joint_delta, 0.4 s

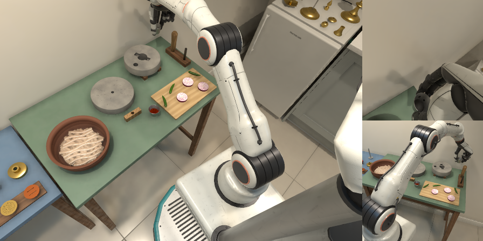R joints 5 50 54 -43 61 42, 866 -135 141, 1 8 -100, 64 -77 -6, 34, tips 21 36 176, 34 91 178, 9 92 178, -14 59 84, -30 57 76. Torso joints 525. Base. Camera 8 381 886, 39 -37 -84, -55 -83 11

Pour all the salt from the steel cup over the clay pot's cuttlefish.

R419387688409444515486t501506499i500496499m500499499r500500500l501500500 B500500500
